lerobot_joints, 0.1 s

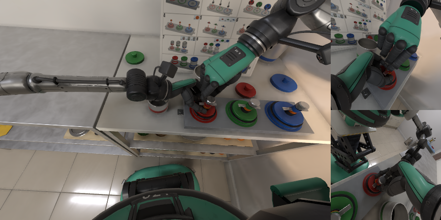R joints 89 77 -65 127 125 -80 -58, 357 -177 93, 0 0 -100, -30 95 0, 7, tips 13 32 123, 15 63 125, 7 45 63, -10 43 56, -22 42 51. L joints 98 31 -101 119 70 -15 78, 353 -175 54, -52 -67 -53, -78 62 -2, 16, tips 20 -24 124, 18 -66 124, 6 -44 73, -10 -40 65, -22 -39 58. Torso joints 153. Base. Camera 181 -10 354, 49 -10 -87, -14 -99 4
{"right_j1.pos": 89.0, "right_j2.pos": 77.1, "right_j3.pos": -64.9, "right_j4.pos": 127.2, "right_j5.pos": 124.7, "right_j6.pos": -79.9, "right_j7.pos": -57.8, "right_grip.pos": 7, "right_thumb_x.pos": 13.2, "right_thumb_y.pos": 31.6, "right_thumb_z.pos": 123.3, "right_index_x.pos": 15.2, "right_index_y.pos": 62.9, "right_index_z.pos": 125.0, "right_middle_x.pos": 6.7, "right_middle_y.pos": 44.5, "right_middle_z.pos": 62.9, "right_ring_x.pos": -9.7, "right_ring_y.pos": 42.6, "right_ring_z.pos": 56.1, "right_little_x.pos": -21.9, "right_little_y.pos": 41.6, "right_little_z.pos": 51.2, "left_j1.pos": 97.8, "left_j2.pos": 31.2, "left_j3.pos": -100.9, "left_j4.pos": 118.6, "left_j5.pos": 69.7, "left_j6.pos": -14.8, "left_j7.pos": 77.6, "left_grip.pos": 17, "left_thumb_x.pos": 19.6, "left_thumb_y.pos": -24.1, "left_thumb_z.pos": 124.0, "left_index_x.pos": 17.7, "left_index_y.pos": -66.3, "left_index_z.pos": 124.3, "left_middle_x.pos": 6.1, "left_middle_y.pos": -43.8, "left_middle_z.pos": 72.7, "left_ring_x.pos": -9.8, "left_ring_y.pos": -40.5, "left_ring_z.pos": 64.5, "left_little_x.pos": -21.7, "left_little_y.pos": -39.5, "left_little_z.pos": 58.5, "t1.pos": 153.0, "forward.pos": 0.0, "left.pos": 0.0, "turn_left.pos": 0.0}

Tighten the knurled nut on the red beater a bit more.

{"right_j1.pos": 89.0, "right_j2.pos": 76.8, "right_j3.pos": -64.8, "right_j4.pos": 126.8, "right_j5.pos": 125.0, "right_j6.pos": -80.4, "right_j7.pos": -58.7, "right_grip.pos": 9, "right_thumb_x.pos": 14.2, "right_thumb_y.pos": 29.6, "right_thumb_z.pos": 123.4, "right_index_x.pos": 15.2, "right_index_y.pos": 62.9, "right_index_z.pos": 124.0, "right_middle_x.pos": 6.6, "right_middle_y.pos": 44.1, "right_middle_z.pos": 63.4, "right_ring_x.pos": -9.8, "right_ring_y.pos": 42.8, "right_ring_z.pos": 55.8, "right_little_x.pos": -21.3, "right_little_y.pos": 40.8, "right_little_z.pos": 51.9, "left_j1.pos": 97.6, "left_j2.pos": 30.7, "left_j3.pos": -101.3, "left_j4.pos": 118.0, "left_j5.pos": 69.6, "left_j6.pos": -15.6, "left_j7.pos": 77.6, "left_grip.pos": 20, "left_thumb_x.pos": 15.2, "left_thumb_y.pos": -23.6, "left_thumb_z.pos": 123.9, "left_index_x.pos": 15.3, "left_index_y.pos": -71.0, "left_index_z.pos": 125.3, "left_middle_x.pos": 6.1, "left_middle_y.pos": -43.8, "left_middle_z.pos": 72.8, "left_ring_x.pos": -9.8, "left_ring_y.pos": -40.5, "left_ring_z.pos": 63.8, "left_little_x.pos": -21.4, "left_little_y.pos": -39.5, "left_little_z.pos": 58.6, "t1.pos": 152.6, "forward.pos": 0.1, "left.pos": 0.0, "turn_left.pos": 0.0}
